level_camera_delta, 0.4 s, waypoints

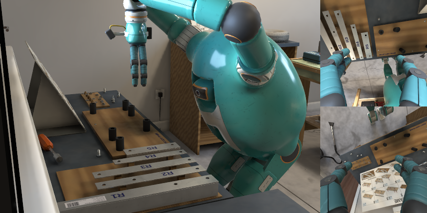R -98 150 1546, 1 100 -1, 3 -1 -100, 99, tips 0 -60 145, 12 56 146, -12 56 146. L -64 258 1106, 0 100 -1, -18 1 98, 109, tips 0 64 146, 12 -62 147, -12 -62 147. Base. Camera 504, 0 30 95, 100 -1 0

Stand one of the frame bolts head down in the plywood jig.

R435552573501534501473t500511500i500481500m500481500 L444605499498519503476t500490500i500517500m500517500 B500500500
